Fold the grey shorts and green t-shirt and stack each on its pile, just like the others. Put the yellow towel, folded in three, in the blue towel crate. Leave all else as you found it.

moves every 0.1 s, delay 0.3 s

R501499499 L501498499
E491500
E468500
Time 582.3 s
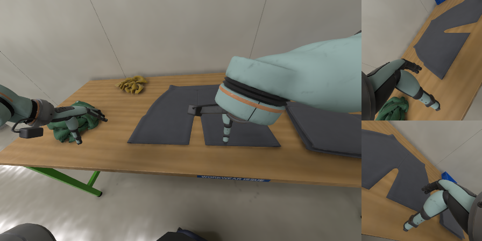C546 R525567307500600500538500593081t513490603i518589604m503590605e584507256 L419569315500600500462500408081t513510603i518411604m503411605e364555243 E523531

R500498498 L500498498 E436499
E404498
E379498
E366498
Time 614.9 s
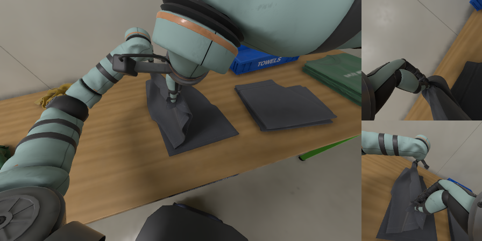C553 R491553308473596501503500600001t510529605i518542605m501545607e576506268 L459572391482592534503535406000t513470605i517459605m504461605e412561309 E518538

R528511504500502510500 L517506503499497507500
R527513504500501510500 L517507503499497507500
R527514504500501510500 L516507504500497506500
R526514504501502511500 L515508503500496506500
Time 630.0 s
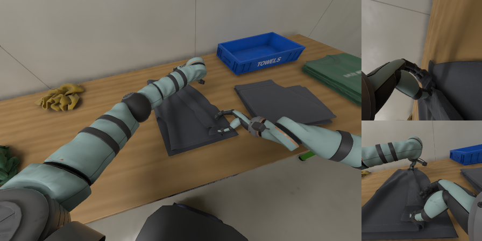C553 R527599318417556503504500600045t513510604i517568605m504568605e618559246 L483601395441580513513526404035t513484604i518437605m504435605e459566313 E518538

R508492499500500499500 L505491499500501498500i500501500
R514487500500500497500 L510486500500501497500m500501500
R519483500500500495500 L513481500500501497500t500502500i500498500m500498500
R523481501500500494500 L512478498499501496500t500506500i500493500m500494500
R524480502500499492500 L508476496499502494500e499487503
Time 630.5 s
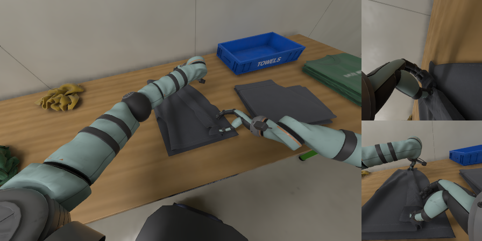C553 R529598318418557503504500600045t513510604i517568605m504568605e618557245 L484599395442581514513526404033t513484604i517438605m504438605e460565312 E518538

R524479504501499490500 L503476494500503492500
R523478506502500487500 L498476493500503490500
R522478507502500485500 L495476491499503488500
R521478507502499485500e490467497 L493477490499503488500
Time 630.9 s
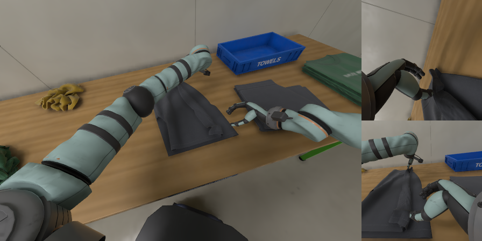C553 R539591319423564503504500600045t513510604i517568605m504568605e619539243 L490591396448584514513524404042t513488604i517433605m504433605e462560313 E518538

R520479506502499485500 L491478488499503488500
R520481507501499485500 L489478486499503488500
R519481508501499485500 L486479486500503489500
R517482508502500487500 L483481485499503489500
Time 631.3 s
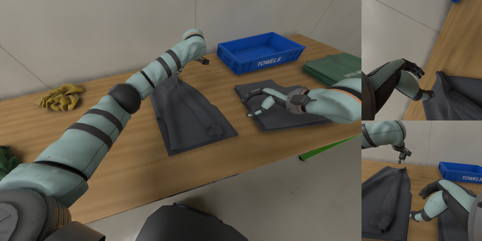C553 R551582322438578505503495600045t513510604i517568605m504568605e616519241 L489581392464592516512521403045t513489604i517432605m504432605e451560315 E518538

R514484508502500488500 L482483485499503491500e473501498
R510487507502499490500 L483486487499502493500
R507491505501500493500 L486490490499501494500
L493495494
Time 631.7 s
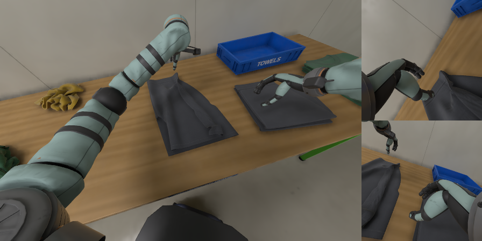C553 R561575326455589507500493600045t513510604i517568605m504568605e615514238 L484572387481597517510519402045t513489604i517432605m504432605e438562315 E518538

R501498500
L500499499
hold
hold
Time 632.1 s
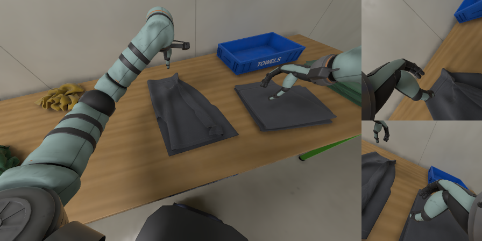C553 R565571329465593508499492600045t513510604i517568605m504568605e614512239 L479569383490598516509517402045t513489604i517432605m504432605e430562314 E518538

hold
L500499499
L501499500
hold
hold
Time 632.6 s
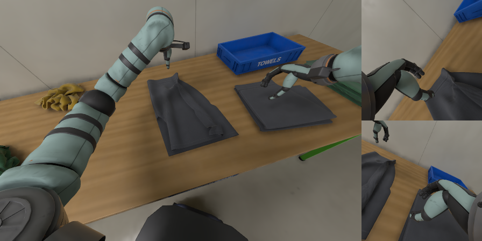C553 R565571329465593508499492600045t513510604i517568605m504568605e614512239 L479569383490598516510517402045t513489604i517432605m504432605e430562314 E518538

hold
R490499498500500498500t500496500i500505500m500504500 L500499496500500499500t500504500i500496500m500496500
R481499499500500497500t500490500i500510500m500510500 L501501494499499498500t500510500i500490500m500490500
R475499499500500496500t500485500i500513500m500515500 L501503493499498497500t500515500i500485500m500485500
R471501499499501495500t500484499i500514500m500517500 L502504492499498497500t500517499i500486500m500483500
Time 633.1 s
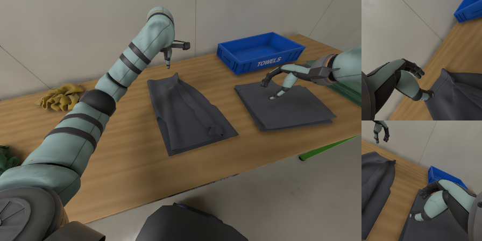C553 R565571329465593508499492600045t513510604i517568605m504568605e613512239 L479569383490598516510517402045t513489604i517432605m504432605e430562314 E518538

R467502499499501494500t500487499i500510500 L502505490498498496500t500513499
R465502499499501493500i500506499m500507500 L503507489498498495500i500494499m500493500
R464504498498501493500i500503499e469490525 L503509490498498495500
R463506498498501493500e467490524 L503509490498498495500
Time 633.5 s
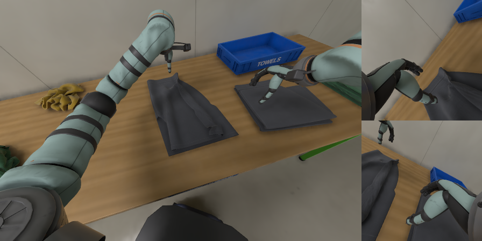C553 R556572329470595507499492600068t512499605i517579605m504580605e608507244 L480570381493599515512516402068t513501605i518419606m504420605e430564314 E518538

R464507499499501493500e466493524 L503511490498497495500
R466508499499501493500 L503512490498497495500
R468509497499501493500 L503512490498498496500
R470510497499501493500 L503513491498498496500
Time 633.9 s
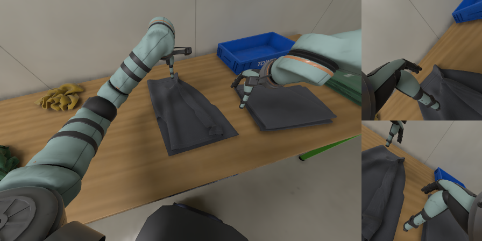C553 R539574329482598505500495600081t512489603i517587605m504589606e595502254 L482575376500599512517511402081t513511603i518412605m504410605e429568313 E518538

R472511497499501493500 L503514492497497495500
R473512497498501493500 L503514492497497495500
R476513497498501493500 L503515492498498495500
R478514496499501493500 L503515493498498495500
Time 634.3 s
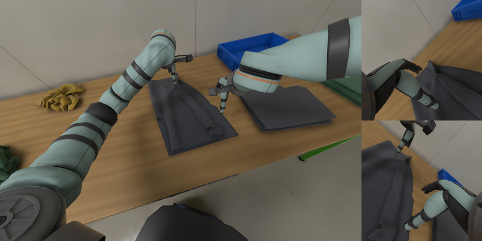C553 R527579329491600503501497600081t512489603i517588605m504590606e580500262 L484581373506599509521508402081t513511603i518412605m504410605e428573311 E518538

R479515495500501493500 L503515493499497495500
R481516495500499494500 L503516494500497495500
R484520496500498495500 L502518494500498496500
R486523496500498495500 L503518495501498497500
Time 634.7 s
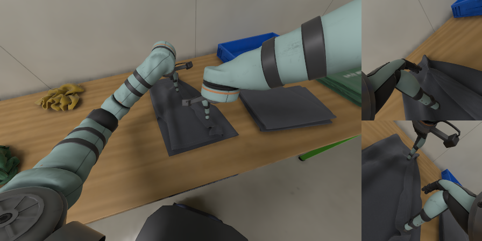C553 R514586327504600500503499600081t512489603i517588605m504590606e565502268 L485589370514599505525502403081t513511603i518412605m504410605e427578309 E518538

R488523496500498496500 L503517496501498497500
R491522496500498497500 L502515496501498497500
R494518497500498497500 L501513496501499497500
R495514497 L501509497501499498500
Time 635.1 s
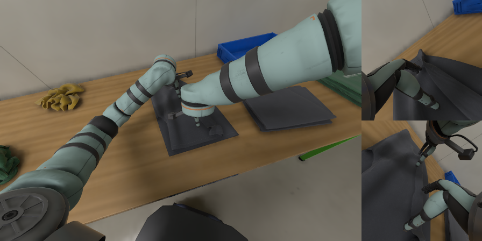C553 R507595326513599500501500600081t512489603i517588605m504590606e553506272 L486598368521598507529500404081t513511603i518412605m504410605e425583306 E518538

R497507498 L501504498
R500501499 L501500498
hold
hold
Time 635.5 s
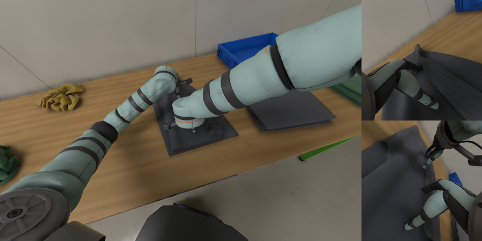C553 R504604325517598500499500600081t512489603i517588605m504590606e547512275 L487604367524597508531500405081t513511603i518412605m504410605e424587303 E518538

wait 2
R502499499 L501498499m500501500
L502498499
hold
R501498499500500499500
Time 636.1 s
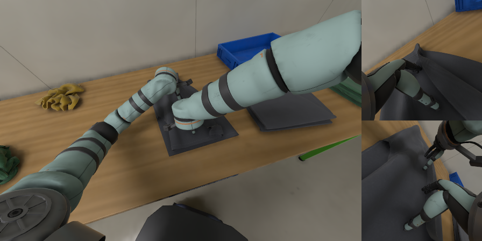C553 R503605325517599500499500600081t512489603i517588605m504590606e547513275 L487605367525597508532500405081t513511603i518412605m504410605e424588303 E518538

hold
hold
hold
hold
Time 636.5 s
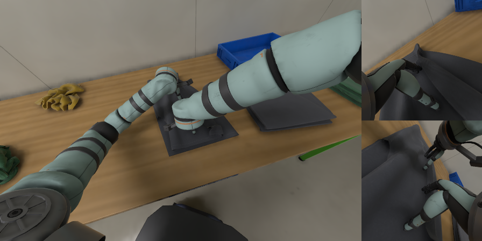C553 R504605325518598500499500600081t512489603i517588605m504590606e547512275 L487605367525597508532500405081t513511603i518412605m504410605e424588303 E518538

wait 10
Lm499500500
hold
hold
hold
hold
hold
Lm501500500
hold
hold
hold
hold
hold
hold
hold
hold
hold
R505499499500500501500 L504498499499500501500
R509498500500500502500 L507498500499500503500
R512498501500501503500 L511498501499500504500
R514499502501501504500 L513498502499500504500
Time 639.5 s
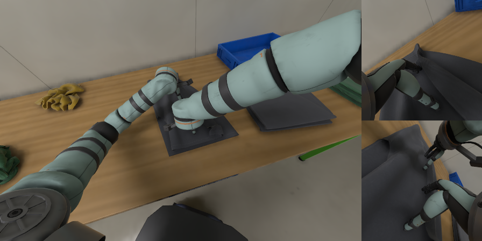C553 R504605325518598500499500600081t512489603i517588605m504590606e546512275 L487605367525597508532500405081t513511603i518412605m504410605e424587303 E518538

R515499503501501504500 L514498502498500505500
R516498503500501504500 L514499502498500505500
R516498502500501504500 L514498502498500505500
R516499502500501504500 L515498502498500506500
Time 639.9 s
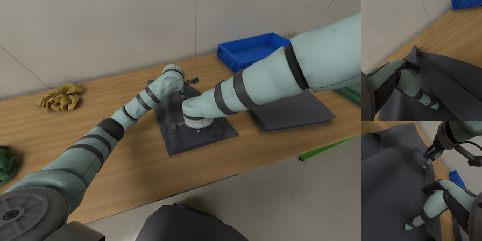C553 R509605326513599501499499600081t512489603i517588605m504590606e552512275 L492605368518598506532500405081t513511603i518412605m504410605e430586305 E518538

R516499502500501504500 L515498502499500506500
R516498502500500504500 L514498501499500505500
R516498502500500504500 L513498501498500505500
R515498502500501503500 L513498501499500505500
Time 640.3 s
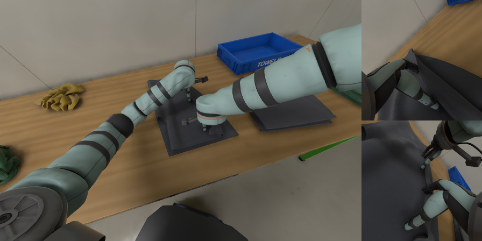C553 R516605328507600500501500600081t512489603i517588605m504590605e560512275 L498605370510599503532499405081t513511603i518412605m504410605e439583308 E518538

R512499502500501503500 L511498501499500504500
R509499501 L508498500499500503500
R505499500
hold
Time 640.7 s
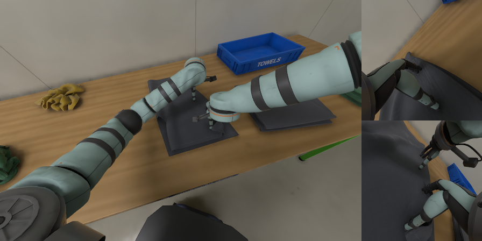C553 R522605330501600500502500600081t512489603i517588605m504590605e568513274 L503605371502600500532500405081t513511603i518412605m504410605e447580309 E518538

hold
L500498499
hold
hold
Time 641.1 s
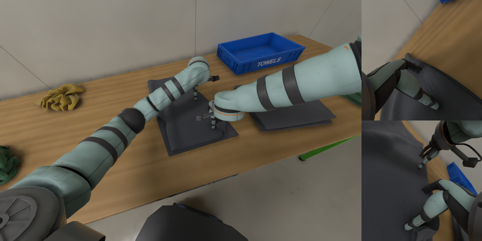C553 R524605330500600500502500600081t512489603i517588605m504590605e571513273 L505605371500600500532500405081t513511603i518412605m504410605e450579309 E518538

hold
R499498499
hold
hold
